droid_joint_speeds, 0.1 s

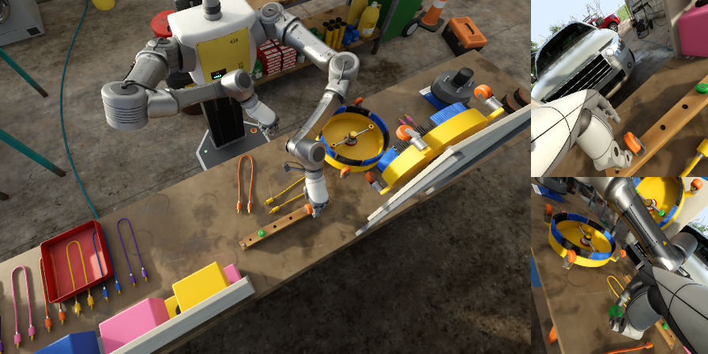R joints 106 52 -96 144 53 -64 97, 470 7 192, 0 0 -100, 86 51 0, 10, tips 16 32 134, 16 69 136, 7 48 68, -11 46 60. L joints 87 34 -86 83 58 -60 71, 789 17 108, 0 0 -100, -99 15 0, 35, tips 13 -15 134, 16 -86 135, 7 -47 80, -11 -43 71. Torso joints 681. Base. Camera 1004 -290 1024, -39 21 -90, 47 88 0

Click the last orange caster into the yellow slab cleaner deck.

[0.00, 0.00, 0.00, 0.00, 0.00, 0.00, 0.00, 1.00, 0.000, 0.000, 0.000, 0.000, 0.000, 0.000, 0.000, 0.000, 0.000, 0.000, 0.000, 0.000, -0.16, -0.01, -0.05, 0.00, -0.24, 0.20, 0.05, 0.66, 0.000, 0.000, 0.000, 0.000, 0.000, 0.000, 0.000, 0.000, 0.000, 0.000, 0.000, 0.000, 0.000, 0.000, 0.000, 0.00]
